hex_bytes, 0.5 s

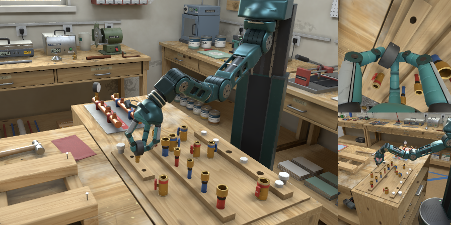R -71 499 942, -18 98 -9, 88 20 44, 13, tips 0 -29 153, 7 4 147, -6 4 148. Base. Camera 594, 1 37 93, 100 -3 0

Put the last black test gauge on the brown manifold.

D7C68675B7B2865A2BE098008008008207ED81C7ED7EC80E800800800
